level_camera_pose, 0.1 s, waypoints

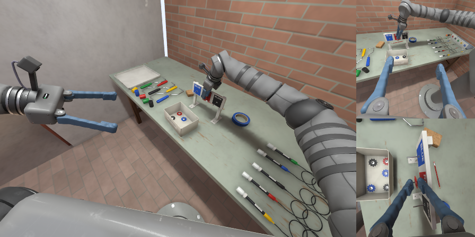R 165 444 598, -6 93 37, 70 -22 68, 13. L -202 255 266, 83 46 31, 32 7 -95, 124. Camera 625, 0 74 67, 100 0 0
R541611400494593537570478568013 L449564316583546531532507405124

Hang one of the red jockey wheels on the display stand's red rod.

R541603396494593537570478568053
